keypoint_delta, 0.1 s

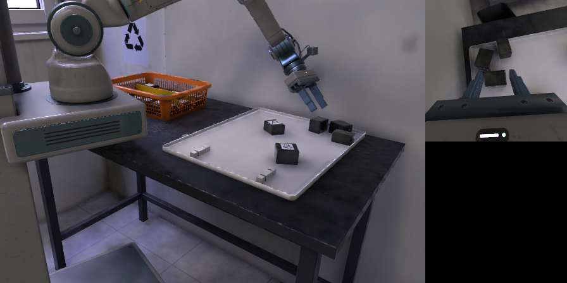R 335 293 1022, 48 71 -51, -72 -1 -69, 52. Base. Camera 379, 1 38 92, 100 -3 0

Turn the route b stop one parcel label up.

R502502501503498501504499500 B500500500
